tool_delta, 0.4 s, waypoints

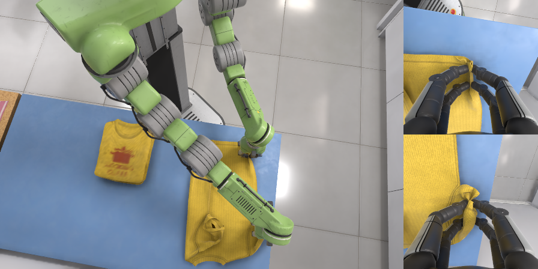R 219 1174 3, 2 100 0, 100 -2 -6, 0, tips 18 -10 147, 18 6 148, -18 6 147, -18 -9 147. L 181 1180 300, 1 100 0, 100 -1 -6, 0, tips 19 5 148, 18 -10 146, -18 -8 147, -18 8 148. Base. Camera 2000, -1 95 30, 100 1 0

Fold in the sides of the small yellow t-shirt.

R498490462496500500499t500524486i500464476m500466477r500534478 L500493479498500500501t500473483i500535479m500534478r500464475 B500500500
